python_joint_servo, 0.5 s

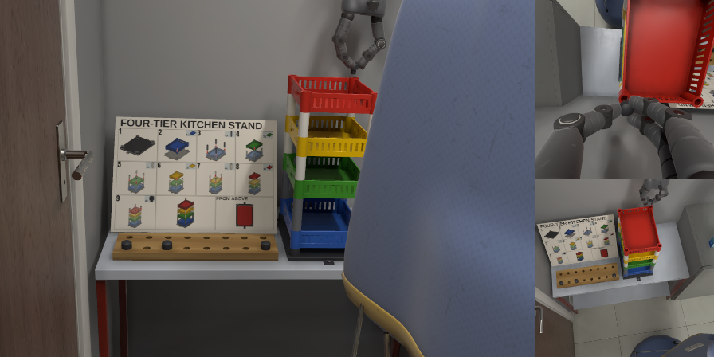R joints 138 36 -134 98 -70 36 78, 792 -302 440, 2 6 -100, 40 91 6, 9, tips 0 -17 175, 15 15 177, -15 14 177. Torso joints 647. Camera -477 667 641, 82 -47 -31, -48 -87 5
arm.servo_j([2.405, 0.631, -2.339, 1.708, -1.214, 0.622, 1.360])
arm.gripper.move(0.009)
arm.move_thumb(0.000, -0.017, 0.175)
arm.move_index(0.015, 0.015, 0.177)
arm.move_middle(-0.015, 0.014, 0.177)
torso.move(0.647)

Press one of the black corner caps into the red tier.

arm.servo_j([2.401, 0.642, -2.332, 1.732, -1.210, 0.607, 1.377])
arm.gripper.move(0.000)
arm.move_thumb(0.000, 0.011, 0.161)
arm.move_index(0.015, -0.006, 0.168)
arm.move_middle(-0.015, -0.007, 0.167)
